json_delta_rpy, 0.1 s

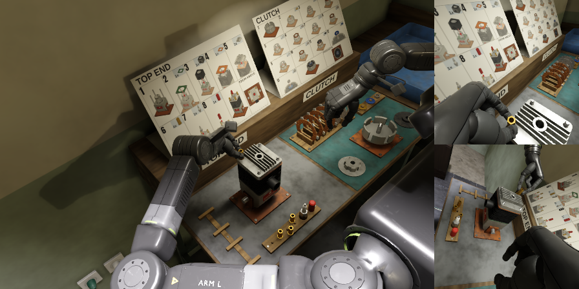R 340 -232 1091, 0 0 -100, 49 87 0, 13, tips 16 27 124, 16 66 126, 6 44 74, -10 40 66, -21 39 59. L 464 45 1080, -28 -49 -83, -86 51 -1, 2, tips 17 -35 124, 16 -58 125, 7 -45 63, -10 -43 56, -22 -42 51. Base. Camera -42 435 1787, 58 -37 -72, -62 -78 -10

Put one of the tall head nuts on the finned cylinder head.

{"left": {"position": {"x": 0.9, "y": -0.6, "z": -0.1}, "rotation": {"roll": 0.0, "pitch": -0.2, "yaw": -5.3}, "grip": 0.00}}
